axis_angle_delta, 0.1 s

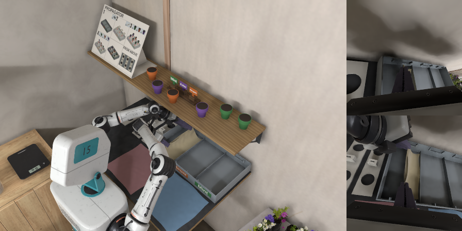R 554 32 962, 53 -15 -83, -7 -99 13, 2. L 742 25 957, 53 -57 -63, -6 -76 65, 2. Base. Camera -229 -747 2153, 55 51 -66, 68 -74 -1

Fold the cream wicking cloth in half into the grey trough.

right position: 0.1 1.1 -0.9; rotation: -0.93 0.36 -0.01 1.7; gripper: 0.2
left position: 0.1 1.0 -0.8; rotation: 1.00 -0.04 0.00 3.5; gripper: 0.1
base: 0.0 0.0 0.0
